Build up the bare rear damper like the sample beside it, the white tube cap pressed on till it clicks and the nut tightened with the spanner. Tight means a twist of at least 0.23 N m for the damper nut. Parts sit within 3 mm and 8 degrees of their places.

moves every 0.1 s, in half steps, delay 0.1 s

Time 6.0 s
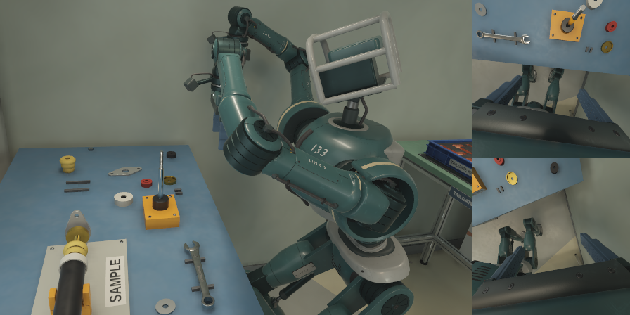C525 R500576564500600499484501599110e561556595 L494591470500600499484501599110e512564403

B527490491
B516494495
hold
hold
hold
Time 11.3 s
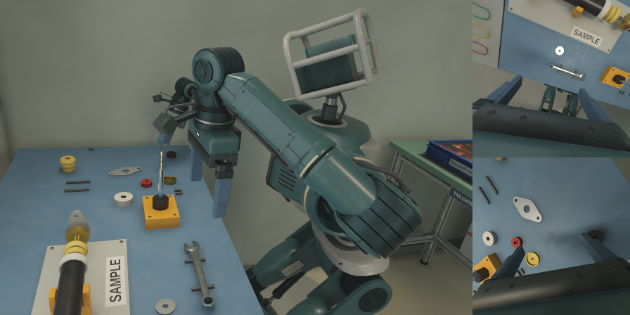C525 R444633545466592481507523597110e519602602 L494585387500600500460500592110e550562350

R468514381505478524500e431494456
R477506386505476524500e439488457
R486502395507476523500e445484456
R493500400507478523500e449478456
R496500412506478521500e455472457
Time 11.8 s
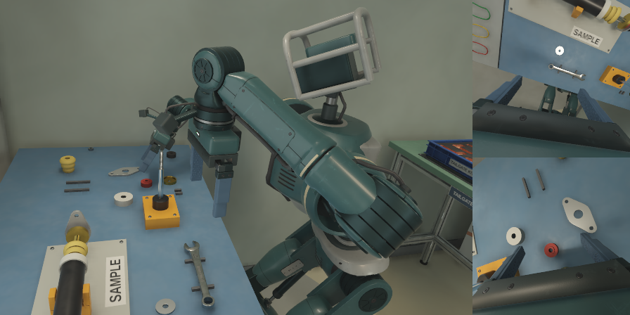C525 R436637513452585477482516597110e500601590 L494585387500600500460500592110e550562350

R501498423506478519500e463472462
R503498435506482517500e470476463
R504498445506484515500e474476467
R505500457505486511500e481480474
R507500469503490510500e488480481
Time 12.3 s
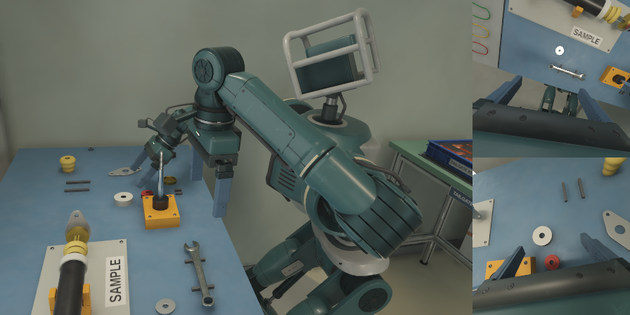C525 R435637492442577473463504593110e490594579 L494585387500600500460500592110e550562350

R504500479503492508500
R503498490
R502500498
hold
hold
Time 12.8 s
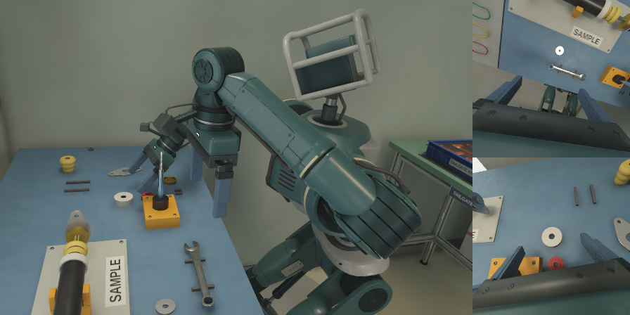C525 R436636487439574471457500590110e488591576 L494585387500600500460500592110e550563350

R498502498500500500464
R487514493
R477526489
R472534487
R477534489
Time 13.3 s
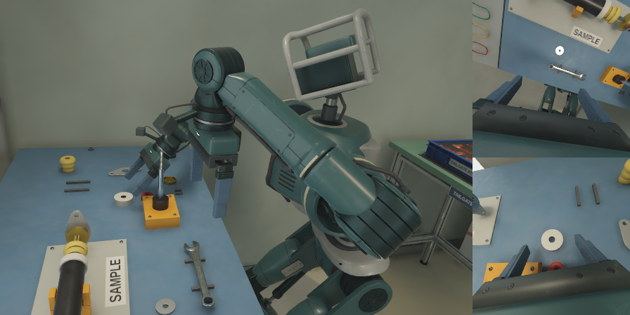C525 R433640486440574471457500590085e486593575 L494585387500600500460500592110e550563350

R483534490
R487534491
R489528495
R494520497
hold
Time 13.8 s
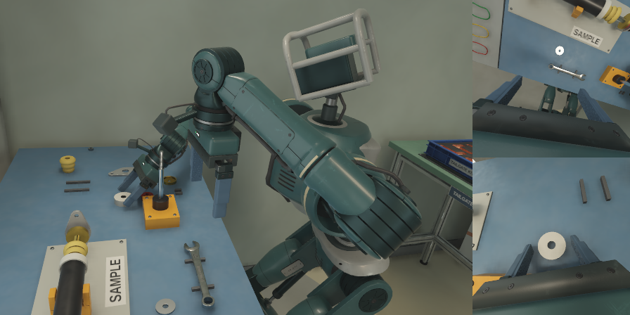C525 R429649483440574471457500590074e484597571 L494585387500600500460500592110e550563350

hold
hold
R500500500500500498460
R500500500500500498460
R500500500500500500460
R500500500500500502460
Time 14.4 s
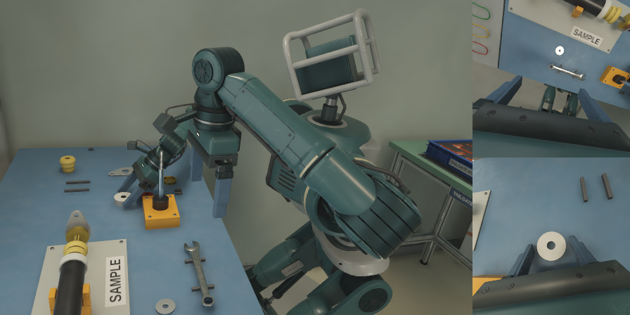C525 R428650483440575471457500590064e484598571 L494585387500600500460500592110e550563350

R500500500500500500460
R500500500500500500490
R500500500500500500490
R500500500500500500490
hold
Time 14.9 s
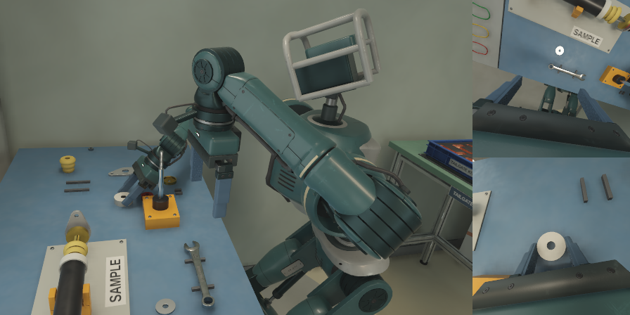C525 R429650483440575471457500590052e484598571 L494585387500600500460500592110e550563350

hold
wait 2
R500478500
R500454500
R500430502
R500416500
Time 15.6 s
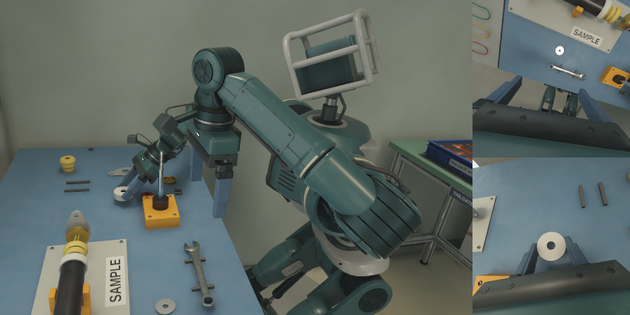C525 R428643483440574471457500590052e484595571 L494585387500600500460500592110e550563350

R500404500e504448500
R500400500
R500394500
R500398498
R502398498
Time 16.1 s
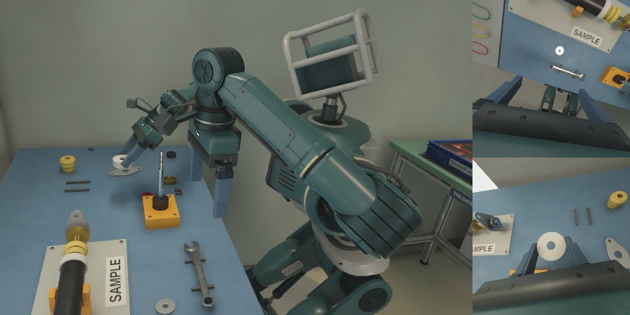C525 R428616484440575471457500590052e485583571 L494585387500600500460500592110e550563350

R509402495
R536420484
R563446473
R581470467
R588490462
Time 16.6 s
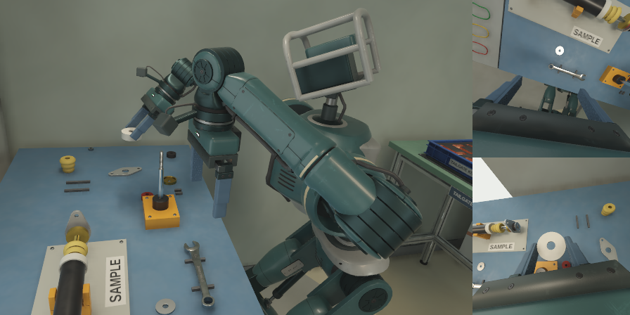C525 R438595479440574471457501590052e486572568 L494585387500600500460500592110e550563350

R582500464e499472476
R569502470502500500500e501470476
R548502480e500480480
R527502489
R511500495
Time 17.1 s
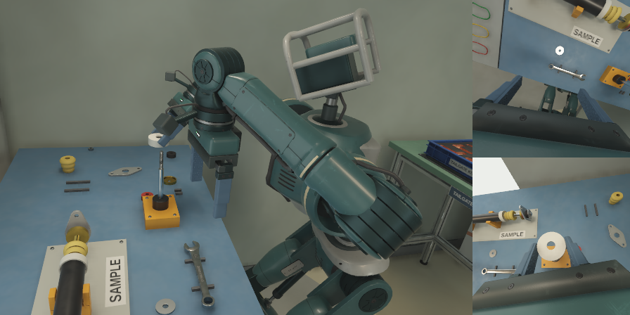C525 R456594471440575472457500590052e486565562 L494585387500600500460500592110e550563350

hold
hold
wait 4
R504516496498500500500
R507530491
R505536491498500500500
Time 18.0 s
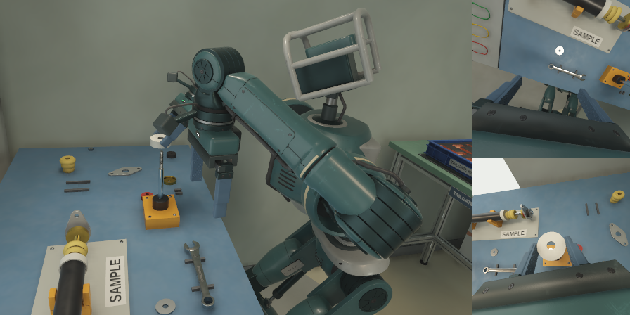C525 R457596470440574471457500590052e486565561 L494585387500600500460500592110e550563350

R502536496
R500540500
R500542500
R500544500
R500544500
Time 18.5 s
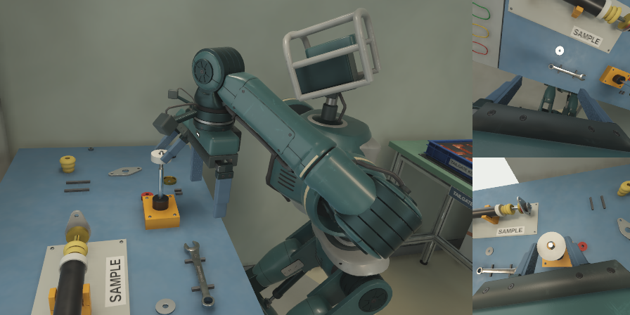C525 R458606469440574470457501590052e484570560 L494585387500600500460500592110e550563350

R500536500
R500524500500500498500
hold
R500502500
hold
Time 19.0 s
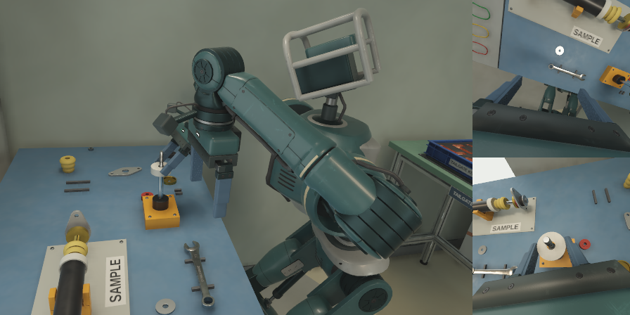C525 R458614469440574470457502590052e482574560 L494585387500600500460500592110e550563350

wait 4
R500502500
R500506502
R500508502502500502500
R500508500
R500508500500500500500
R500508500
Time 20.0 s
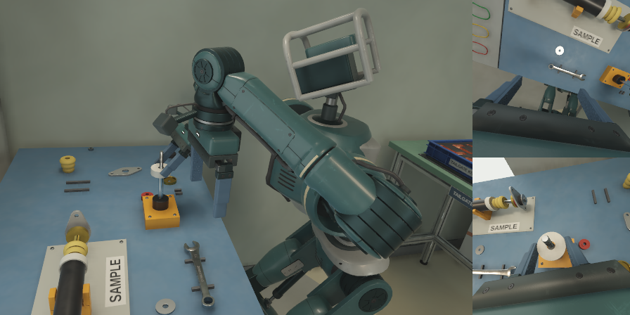C525 R458616469440574471457500590052e482574560 L494585387500600500460500592110e550563350

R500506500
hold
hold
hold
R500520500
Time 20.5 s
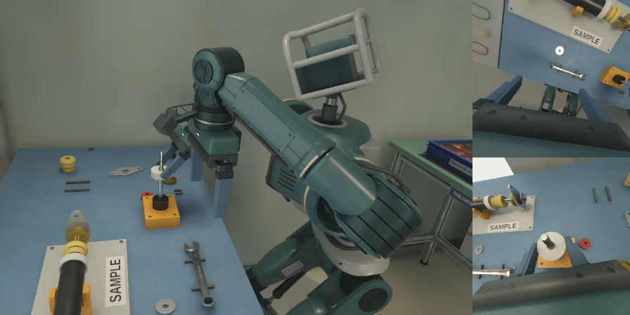C525 R458617469440574471457501590052e482575560 L494585387500600500460500592110e550563350

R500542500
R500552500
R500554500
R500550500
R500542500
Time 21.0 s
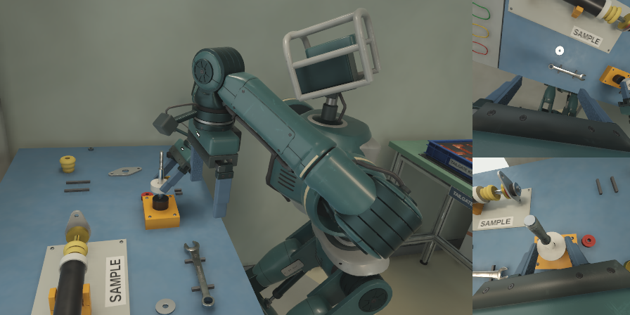C525 R458629469440574471457501590052e480581560 L494585387500600500460500592110e550563350

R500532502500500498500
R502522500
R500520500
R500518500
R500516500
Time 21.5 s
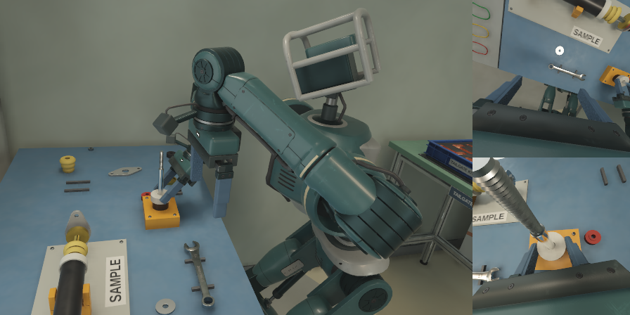C525 R458636469440575471457501590052e479585559 L494585387500600500460500592110e550563350

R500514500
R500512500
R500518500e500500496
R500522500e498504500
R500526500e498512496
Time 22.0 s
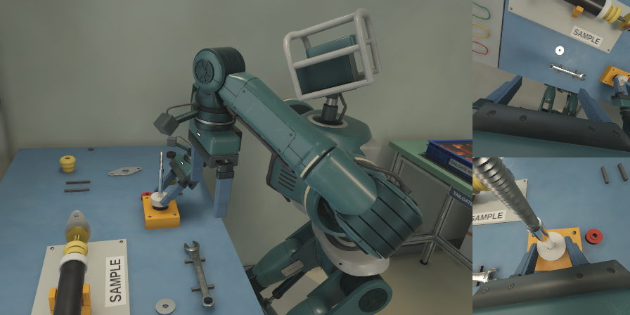C525 R458638469439574470457501590052e479586559 L495585387500600500460500592110e550563350

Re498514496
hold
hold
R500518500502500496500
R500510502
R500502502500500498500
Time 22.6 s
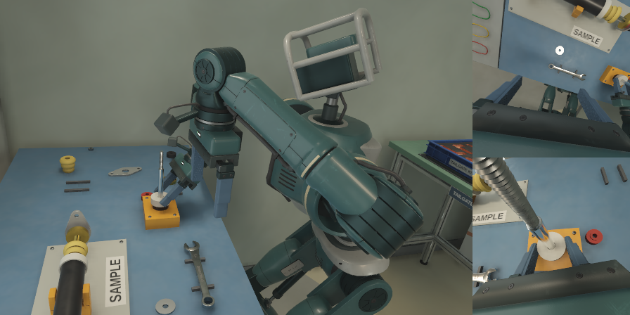C525 R458638469438573470457501590052e479587559 L495585387500600500460500592110e550563350

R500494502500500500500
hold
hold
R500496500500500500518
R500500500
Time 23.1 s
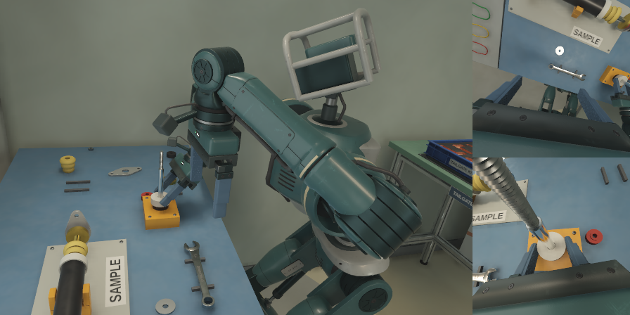C525 R458638469439573470457501590052e479586559 L494585387500600500460500592110e550563350

hold
hold
hold
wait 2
R515484508
R530464517
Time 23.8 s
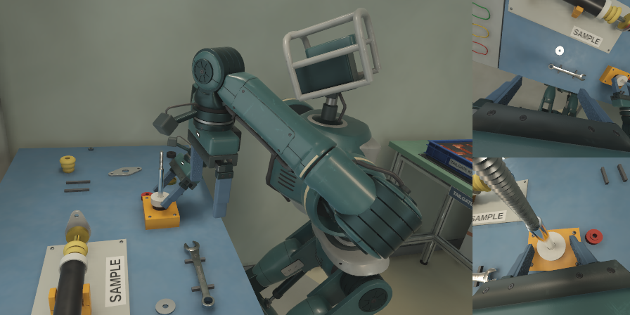C525 R458637469439573470457501590070e479586559 L494585387500600500460500592110e550563350

R539450524
R538446532
R507458547500504500500
R469478560502508500500
R439494569502510498500
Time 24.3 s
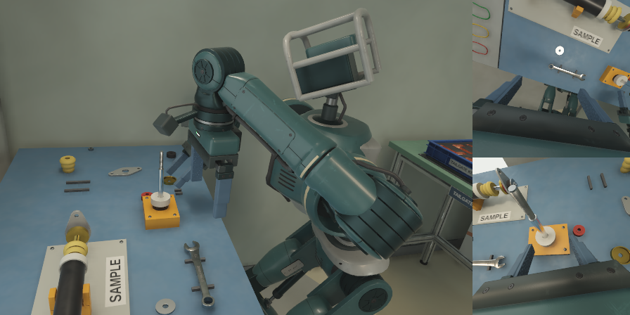C525 R464625479438573471459501591070e484580567 L494585387500600500460500592110e550563350

R424502571500510498500
R419506570500510500500
R417506566500510500500e533512541
R414506560500510500500e526506531
R410504555500508500500
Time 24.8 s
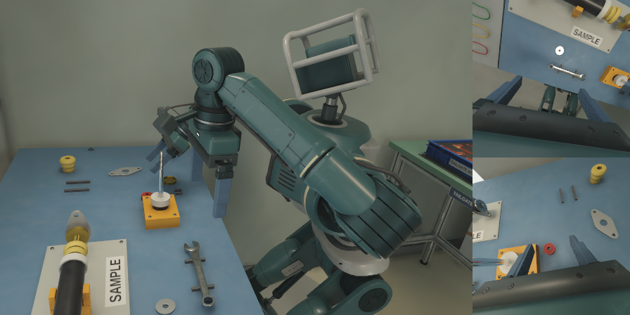C525 R443626498436574478468501595070e494584583 L494585387500600500460500592110e550563350

R405506551502508500500
R405508545500508500500
R404508539500506500500
R399506536500506502500
R397504534500506502500
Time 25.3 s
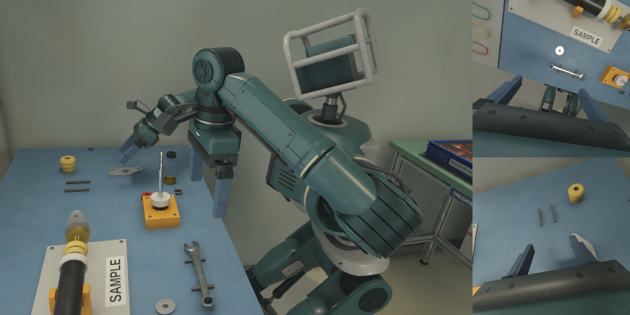C525 R418628511436574482474500596070e495587585 L494585387500600500460500592110e550563350

R399506534500506500500
R399506534500508500500
R403506531
R413504528500506502500
R424502525500506502500
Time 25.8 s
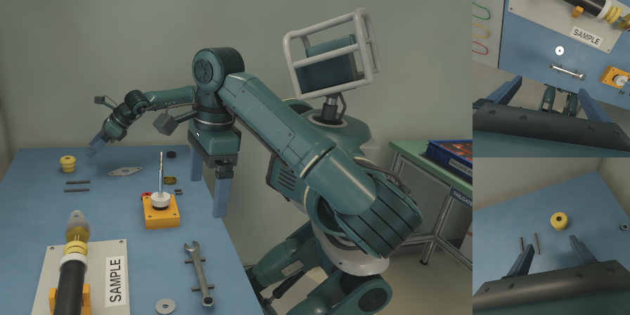C525 R391630521435575486479500598070e488589576 L494585387500600500460500592110e550562350

R447502514
R469500508
R488500501500502500500
R498500498
hold
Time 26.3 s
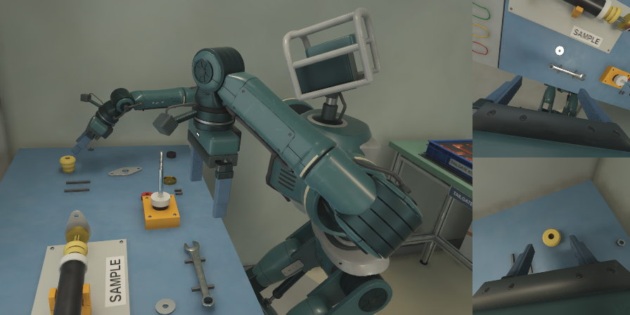C525 R381631524435575488482500598070e483590569 L494585387500600500460500592110e550562350

hold
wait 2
R486512498
R473526493
R473534491
R479534494500500502500
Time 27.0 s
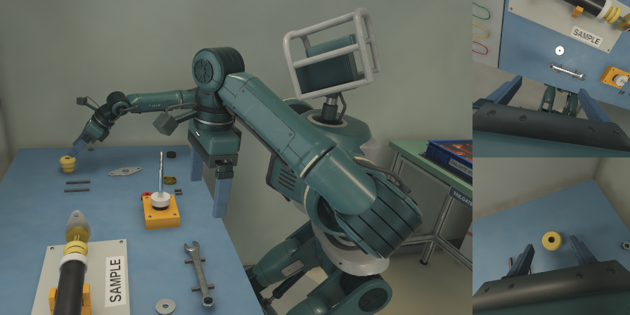C525 R377635524435575488482500598070e481591565 L494585387500600500460500592110e550562350

R483534496
R485534496
R488528497
R492518499
R496510500
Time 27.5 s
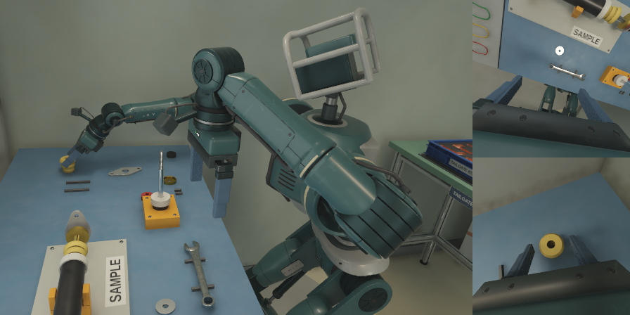C525 R373643523434574488482500598070e479596560 L494585387500600500460500592110e550562350

hold
hold
R502498500500500500460
R500498500500500500460
R500500500500500500460
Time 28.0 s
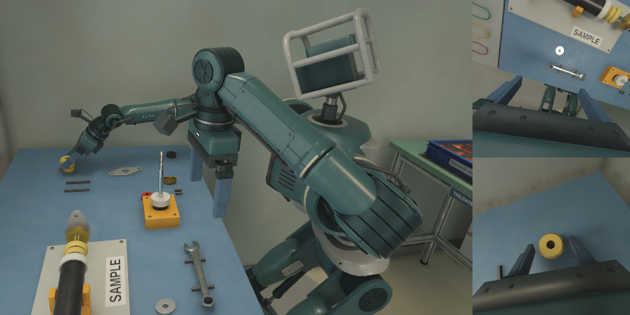C525 R373644523434574488482500598063e478597560 L494585387500600500460500592110e550562350

R500500500500500500460
R500500500500500500460
R500500500500500500490
R500500500500500500490
R500500500500500500490
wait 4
R504482498
R513462494
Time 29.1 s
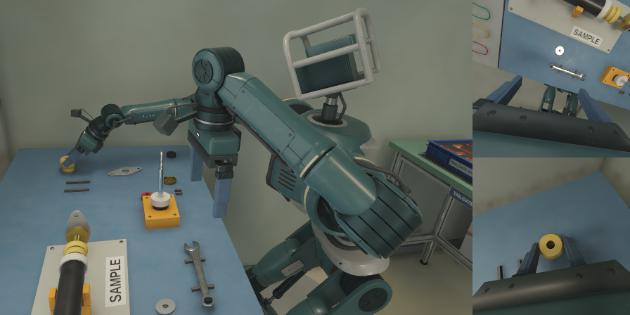C525 R373644523434574488482500598047e478597559 L494585387500600500460500592110e550562350

R534450484e511464527
R555452474
R571454466
R580456461
R584458458
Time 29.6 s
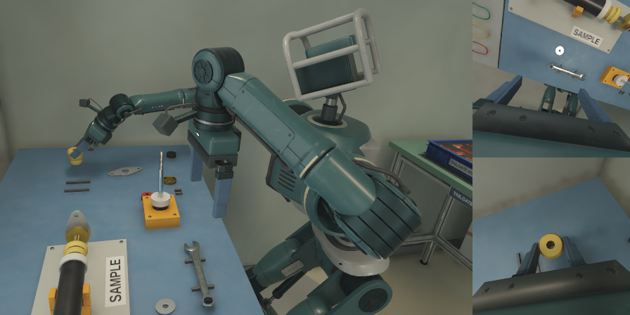C525 R384632517434574488482500598047e482589567 L494585387500600500460500592110e550563350

R582458460
R582458460
R584458458
R582458458502500498500
R582456458
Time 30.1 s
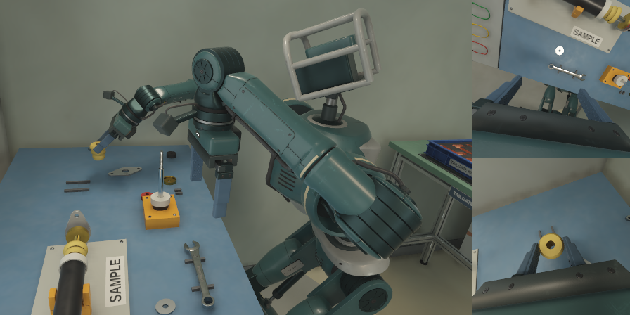C525 R406620506433573488482500598047e487582574 L494585387500600500460500592110e550563350

R582456458
R582456458
R584458458e505460487
R582458458e502460482
R582456458e499464476
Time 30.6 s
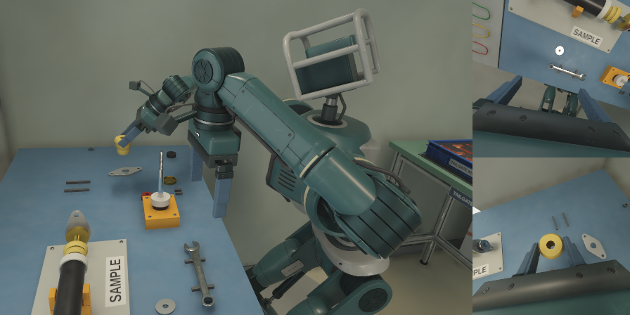C525 R428608494434574488482500598047e489574572 L494585387500600500460500592110e550563350

R582456458e499464472
R582456458e500458468
R580458461e502456464
R570464464
R557470471
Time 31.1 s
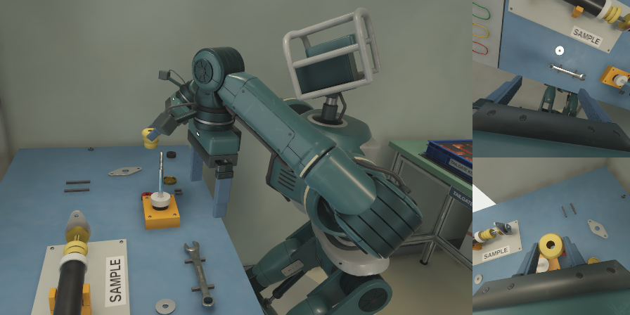C525 R450596483434574488482500598047e489563565 L494585387500600500460500592110e550562350

R538478480
R523486487
hold
hold
hold
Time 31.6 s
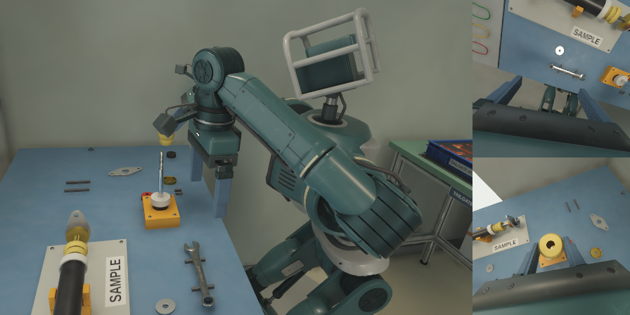C525 R460590478434574488482500598047e489557559 L494585387500600500460500592110e550563350

R500500500
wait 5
R498498480
R494498462
R493504460
R495508470
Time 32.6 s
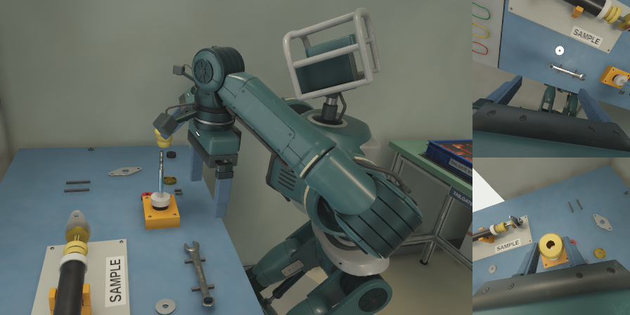C525 R459590473434574488482500598047e488557555 L494585387500600500460500592110e550562350

R498514482
R499518492
R500522498
R500528500
R500536500
